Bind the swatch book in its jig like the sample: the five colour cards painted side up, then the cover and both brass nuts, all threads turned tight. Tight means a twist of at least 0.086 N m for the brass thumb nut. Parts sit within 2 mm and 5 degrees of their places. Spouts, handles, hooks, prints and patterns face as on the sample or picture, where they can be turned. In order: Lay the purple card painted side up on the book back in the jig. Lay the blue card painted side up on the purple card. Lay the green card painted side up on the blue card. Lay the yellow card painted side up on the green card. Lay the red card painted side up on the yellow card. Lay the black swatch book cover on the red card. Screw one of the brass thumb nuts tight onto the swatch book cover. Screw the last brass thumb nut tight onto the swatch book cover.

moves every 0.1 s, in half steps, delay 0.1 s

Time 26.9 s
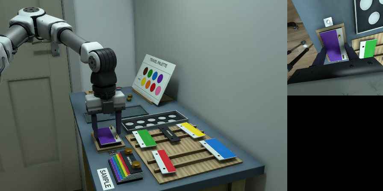C518 R467597443500600501595500531059e402513500

R500510500
R500508500
hold
hold
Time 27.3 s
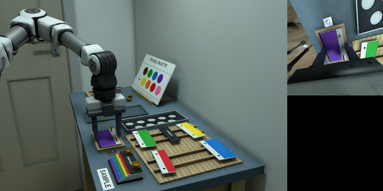C518 R467599443500600501595500531059e402514500

hold
R500500500500500500510
R500500500500500500506
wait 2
R500494500
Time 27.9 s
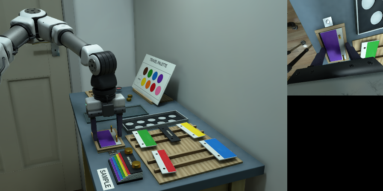C518 R467599443500600501595500531065e402514500

R500484500
R504472499
R514460496
R535458489
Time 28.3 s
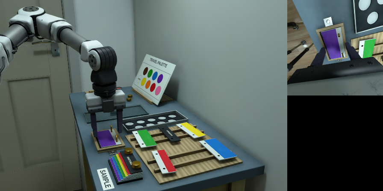C518 R468594443500600501595500531065e402513500

R556466481
R575480476
R589492472
R597498471
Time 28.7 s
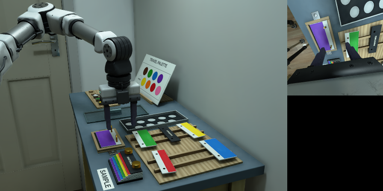C518 R481588439499600501595500531065e412510497

R597500471
R596498469e588520466
R596500469500502498500
R599500470
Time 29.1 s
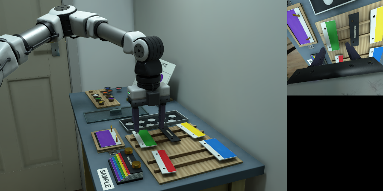C518 R502588433499600501595501531065e432512491

R599500470
R598500468
R597500471
R597502471500502498500
